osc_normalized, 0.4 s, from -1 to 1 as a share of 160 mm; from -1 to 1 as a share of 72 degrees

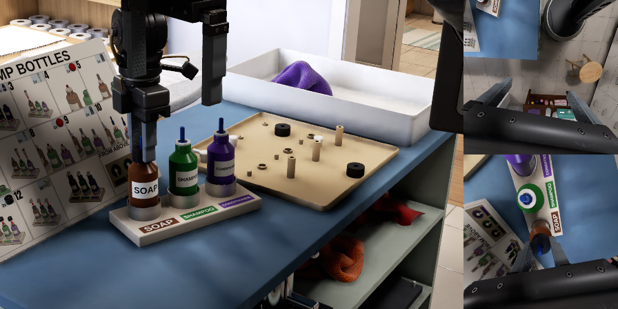R 602 10 146, 0 0 -100, -82 57 0, 35. L 388 359 405, 0 0 -100, -91 42 0, 110. Base. Camera 80 1046 650, 30 -86 -40, -94 -34 3

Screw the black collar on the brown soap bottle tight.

[-0.001, -0.005, -0.003, 0.002, 0.002, -0.586, 1.00, 0.000, 0.000, 0.000, 0.000, 0.000, 0.000, -1.00, 0.000, 0.000, 0.000]
